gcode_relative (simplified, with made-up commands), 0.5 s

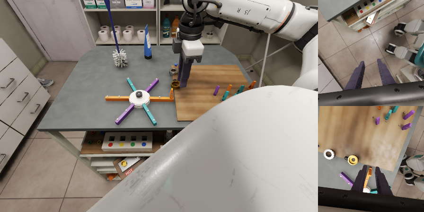R 374 -392 107, 1 0 -100, -83 56 -1, 27. L 360 180 177, 0 0 -100, -88 -48 0, 40. Base. Head -42 50. Camera 127 -51 455, 47 -43 -77, -67 -74 0

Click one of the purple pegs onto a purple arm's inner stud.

T1 G91 G1 X-61.4 Y-93.8 Z-7.5 A0.0 B0.1 C28.9 S26.6
